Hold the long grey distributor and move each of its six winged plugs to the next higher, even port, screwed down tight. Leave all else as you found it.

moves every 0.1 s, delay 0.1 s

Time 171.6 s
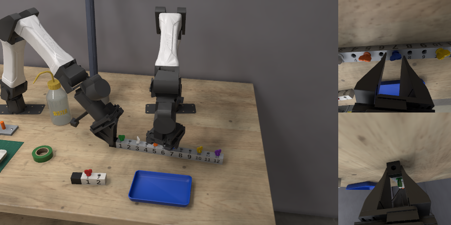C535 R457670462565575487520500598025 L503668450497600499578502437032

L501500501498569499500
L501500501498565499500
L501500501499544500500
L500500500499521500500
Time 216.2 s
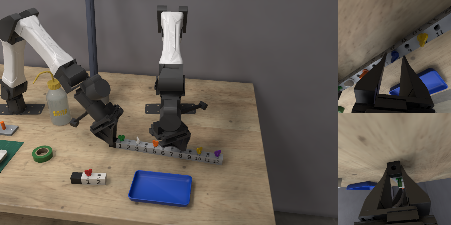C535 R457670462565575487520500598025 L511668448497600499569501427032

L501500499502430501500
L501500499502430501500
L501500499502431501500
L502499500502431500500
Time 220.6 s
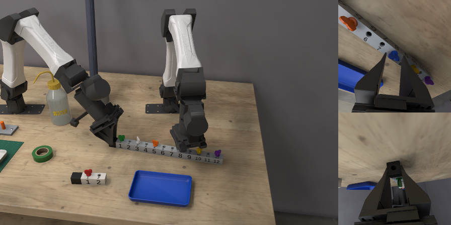C535 R457670462565575487520500598025 L511668447497600498586503551032

L500499500502431501500
L499499500502430501500
L499499500501434501500
L499499499501455501500
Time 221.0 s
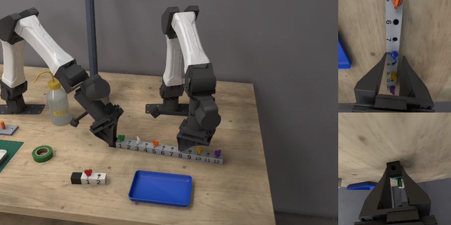C535 R457670462565575487520500598025 L511667448497600499515502599032

L500500499500479500500
hold
hold
L500500500500502500468
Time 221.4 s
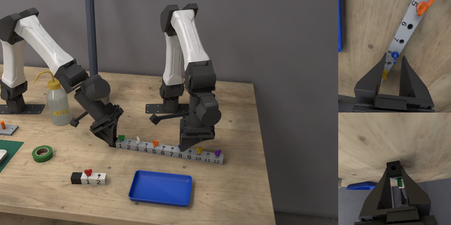C535 R457670462565575487520500598025 L511667447497600498496502600032

L500500501500508500500
L501500500499528500500
L502501499499550499500
L502501499498564498500
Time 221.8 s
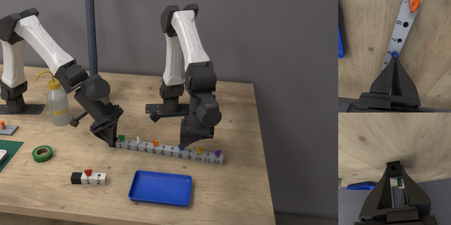C535 R457670462565575487520500598025 L511668447497600499528502596002

L501501499498567498500
L500501499498568499500
L500501499498568499500
L500501499498569499500
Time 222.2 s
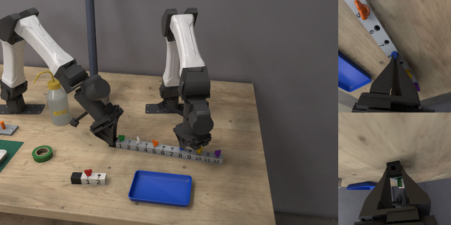C535 R457670462565575487520500598025 L511668447497600499592503540002

L500501499498569499500
L499501499498569499500
L499502499498569499500
L499501500498569499500
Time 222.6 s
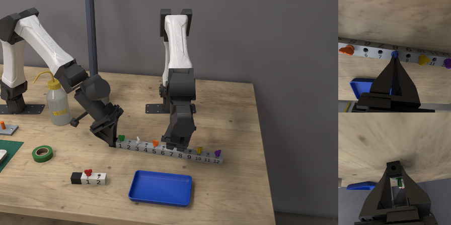C535 R457670462565575487520500598025 L511668448497600500593502465002

L499501500498569500500
L500501500498569500500
L500501500498565500500
L500501500498545500500
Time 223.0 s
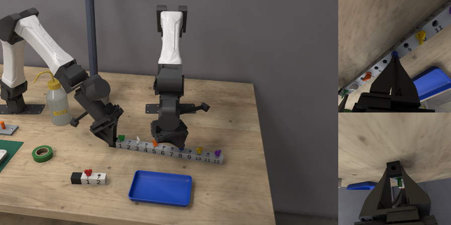C535 R457670462565575487520500598025 L511668448497600500522500402002

hold
hold
L500501500500501500500
hold
L500500499500496500530
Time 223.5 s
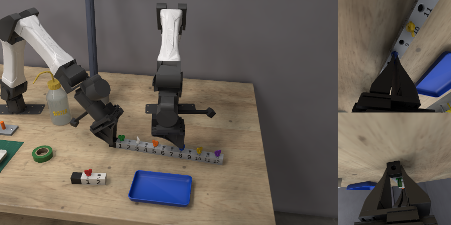C535 R457670462565575487520500598025 L510668448497600499504499400002

L500500499500475500500
L499499499501452501500
L499499499502436501500
L500499499502432501500
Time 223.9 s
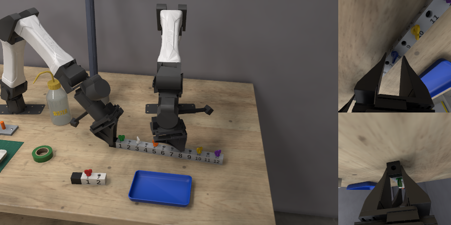C535 R457670462565575487520500598025 L510668448497600499541500409032

L500500499502431500500
L501499499502431500500
L501499499502431501500
L501499499502430501500
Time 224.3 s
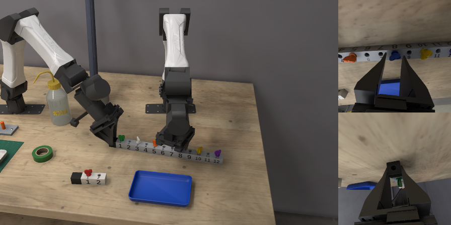C535 R457670462565575487520500598025 L511668447497600499597502475032

L501500499502430501500
L501500499502431501500
L501499500502431501500
L501499501502430501500
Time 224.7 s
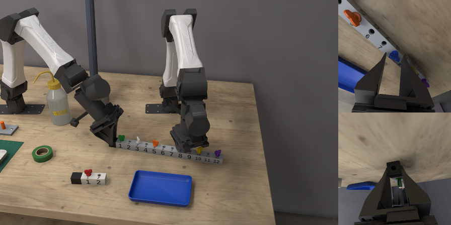C535 R457670462565575487520500598025 L511668447497600499580503560032

L500499501501431501500
L499499500501435501500
L500499499501456500500
L500500500501479500500
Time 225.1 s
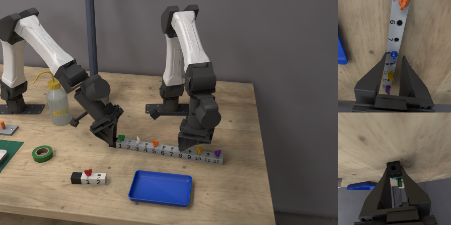C535 R457670462565575487520500598025 L511667448497600498515502599032

L500500500500494500500
hold
L500500500500500500468
L500500500500502500500
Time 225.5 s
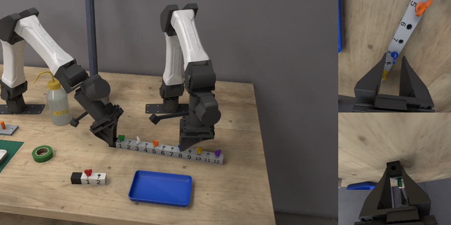C535 R457670462565575487520500598025 L511667448497600499497501600031

L500500500500507500500
L501501500499527500500
L502502499498549499500
L502502500498564499500
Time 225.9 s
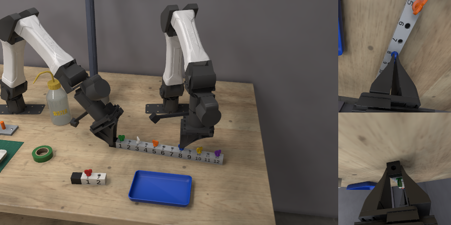C535 R457670462565575487520500598025 L511667447497600498518502598002

L501502500498568498500
L501502500498569498500
L500502500498569498500
L500502500498569499500
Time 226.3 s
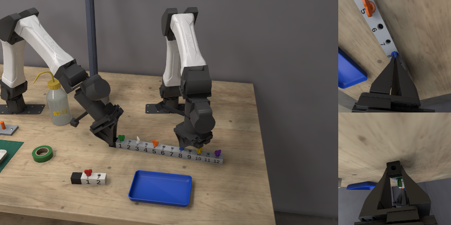C535 R457670462565575487520500598025 L511668448497600498587503550002

L500502499499568499500
L500502500499569499500
L499501500498569499500
L499501500498568500500
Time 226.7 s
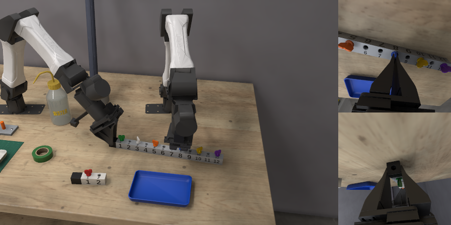C535 R457670462565575487520500598025 L511668448497600499593502464002

L499502500498568500500
L500502500498569500500
L501502501498565499500
L501501501499545500500
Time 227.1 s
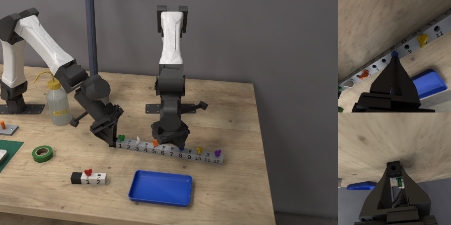C535 R457670462565575487520500598025 L511668448497600499542500409002

hold
L500501500500505500500
hold
L500501500500496500530
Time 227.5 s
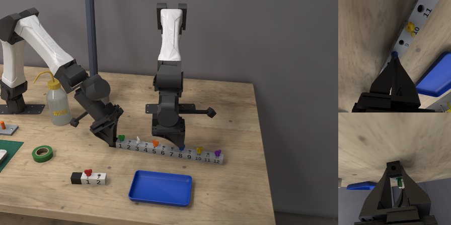C535 R457670462565575487520500598025 L511668448497600499504499400002

L500501500501475500500
L499501499502452500500
L499500498502437500500
L499499498502432501500
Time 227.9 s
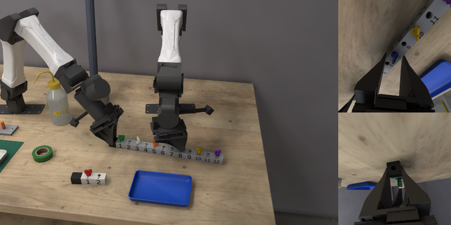C535 R457670462565575487520500598025 L511668448497600499542501409032

L500499499501431501500
L501499499502430500500
L501500500502430500500
L501500500502431501500
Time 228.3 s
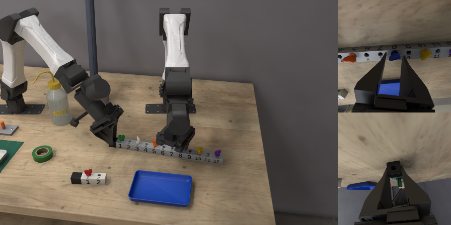C535 R457670462565575487520500598025 L511668447497600499594502465032

L502499500502431501500
L502499500502431501500
L501499500502431501500
L501499500502430501500
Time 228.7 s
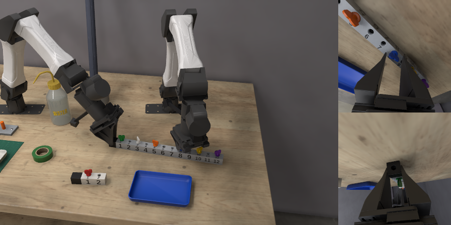C535 R457670462565575487520500598025 L511668448497600499580503561032

L500499500502431501500
L499499500501435500500
L499500500501456500500
L500500499500479500500
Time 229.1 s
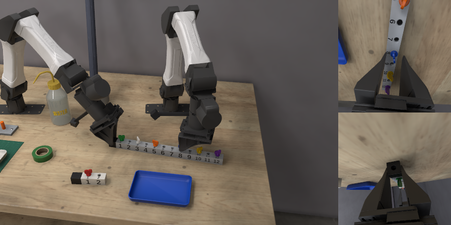C535 R457670462565575487520500598025 L511667448498600499506502600032

L500500499
hold
L500500500500500500468
L500500500500502500500
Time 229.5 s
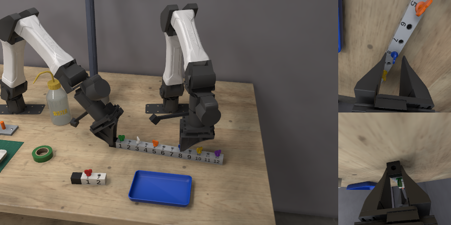C535 R457670462565575487520500598025 L511667448497600499496501600032

L501500500500507500500
L501501499499527500500
L501501499498549499500
L502502500498562499500
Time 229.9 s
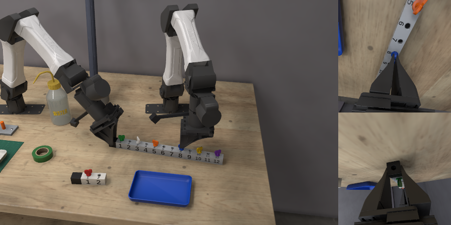C535 R457670462565575487520500598025 L511668447497600498517502598002

L501502500498567498500
L501502500498568498500
L500502499498569498500
L500501499498568499500
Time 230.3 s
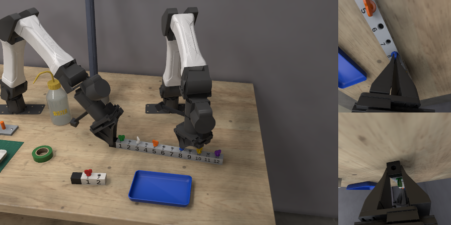C535 R457670462565575487520500598025 L511668448497600498586503551002

L500501499498567499500
L500501500498567499500
L499501500498568499500
L499502500498568499500
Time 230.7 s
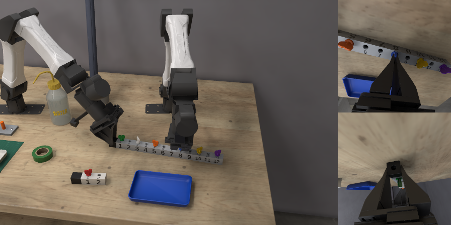C535 R457670462565575487520500598025 L511668448497600499594502467002

L499502500498568499500
L500502500498568500500
L501501500499565500500
L501501500499551500500
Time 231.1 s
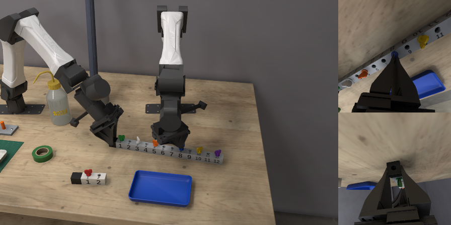C535 R457670462565575487520500598025 L511668448497600499535500406002

L501501500499536500500
L501501500499520500500
hold
hold
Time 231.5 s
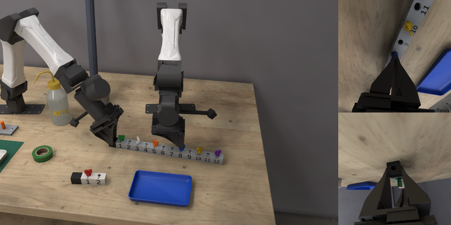C535 R457670462565575487520500598025 L511668448496600498496498400003

L500500500500500500500
hold
hold
hold
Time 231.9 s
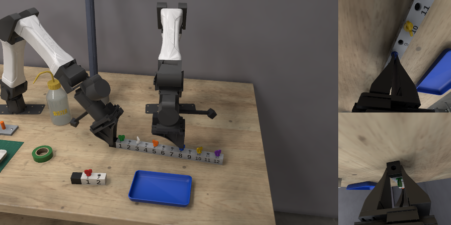C535 R457670462565575487520500598025 L511668448496600498498498400002

L500500500500502500529
hold
hold
hold
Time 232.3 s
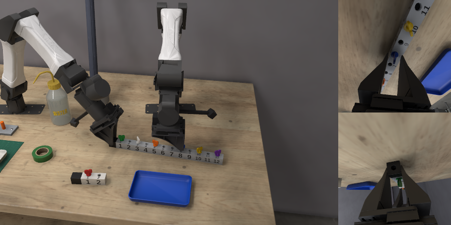C535 R457670462565575487520500598025 L511668448496600498498498400031

L500500500500502500500
L500494500501504499500
L500486500501504499500
L496483501501506499500
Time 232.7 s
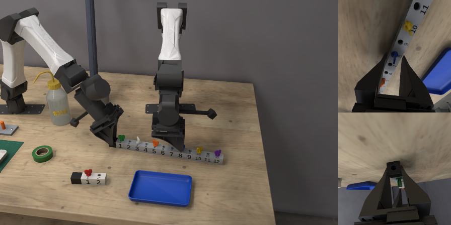C535 R457670462565575487520500598025 L511667448497600499495499400031

L489484502500509500500
L478489505500511500500
L469493508500512500500
L462498510500512500500
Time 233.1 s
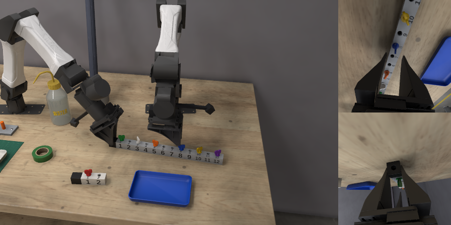C535 R457670462565575487520500598025 L505662449497600499484499401031

L461501510500512500500
L468505508500512499500
L476510506500512499500
L486515504500510500500
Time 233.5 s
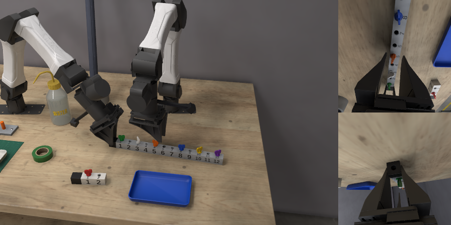C535 R457670462565575487520500598025 L492663452497600500468499405031

L493517501500508500500
L498513500500505500500
L500507500
hold
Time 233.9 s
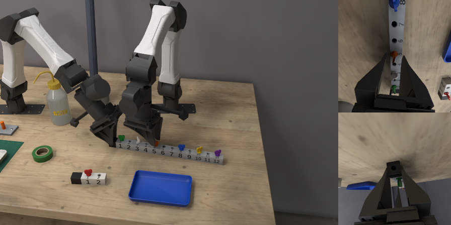C535 R457670462565575487520500598025 L489668453497600500460499408031

hold
L500501499500501500468
hold
hold
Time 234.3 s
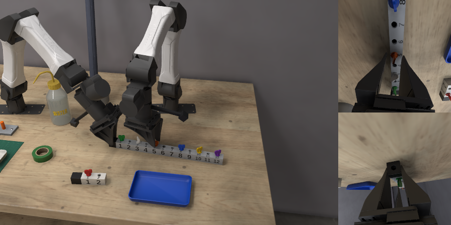C535 R457670462565575487520500598025 L490668453497600500459499409009

hold
L500500500499498500500
L499500500500481500500
L499500500501459500500
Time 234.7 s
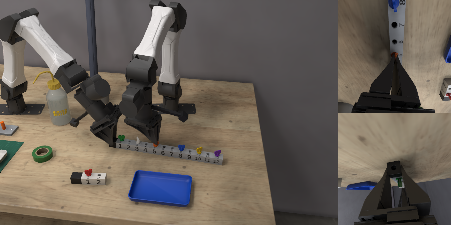C535 R457670462565575487520500598025 L489668453497600500461499408002

L499500500502443500500
L499500500502437500500
L499500499501436500500
L498500499501436500500
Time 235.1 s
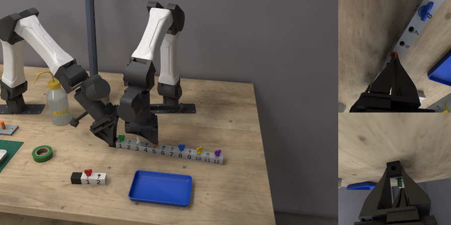C535 R457670462565575487520500598025 L490668453497600500530501405002

L498499499502436500500
L499499498502436500500
L499499498501436500500
L499500498501436500500
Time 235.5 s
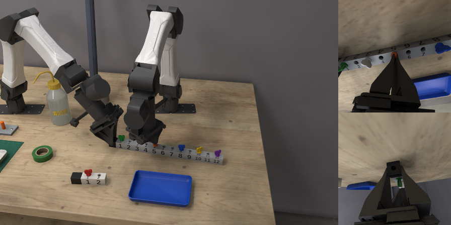C535 R457670462565575487520500598025 L489668453497600501586503449002

L500500498501436501500
L500499498501436500500
L501499498501436500500
L501500498501436500500
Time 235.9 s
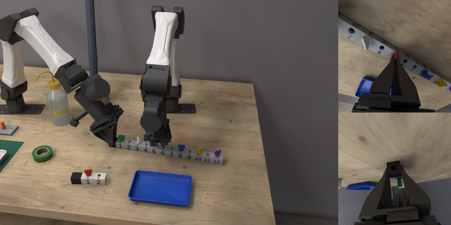C535 R457670462565575487520500598025 L489668453497600500592503538002

L501500499501437500500
L500500499502438500500
L500500500502455500500
hold
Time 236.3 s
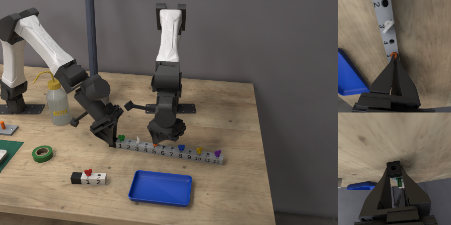C535 R457670462565575487520500598025 L489668452497600499537502593002

hold
L500500500500499500500
L500500500500501500530
L501500500499519499500
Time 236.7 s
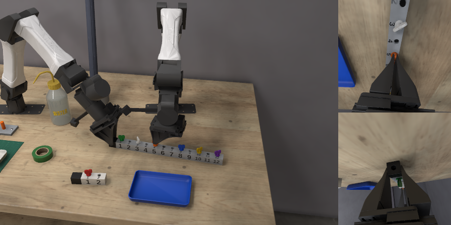C535 R457670462565575487520500598025 L489667452497600499527501596003

L502500500498543499500
L502500500498561500500
L501501500498568500500
L500501500498570499500
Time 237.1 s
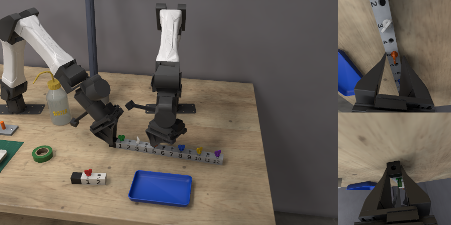C535 R457670462565575487520500598025 L489667452497600499574503568032

L500501500498570499500
L500500500498569499500
L499501500499569500500
L499501500499569500500
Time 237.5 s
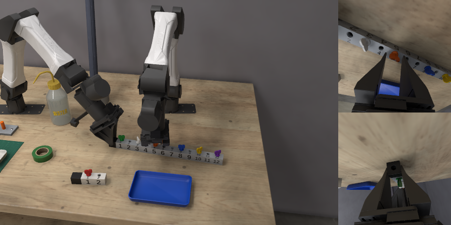C535 R457670462565575487520500598025 L489668453497600499599503484032

L500501500498569500500
L500500501498569500500
L500500501498569500500
L500500501498569500500
